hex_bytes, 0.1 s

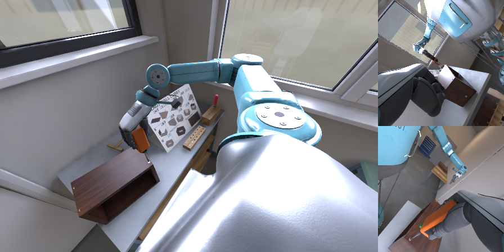R -175 345 265, -11 99 -9, -68 -14 -72, 38, tips 11 12 128, 23 66 129, 3 65 135. L -508 390 -47, 12 93 35, -75 32 -58, 0, tips 21 -44 81, 17 -48 124, 6 -43 74. Base. Head -57 46. Camera 1477, 0 71 70, 100 0 0

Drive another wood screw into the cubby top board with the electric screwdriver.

7DF76078C7F9816822C25800800800800800800800800800800800800800800800FFF800800800800800800800800800800800800800800
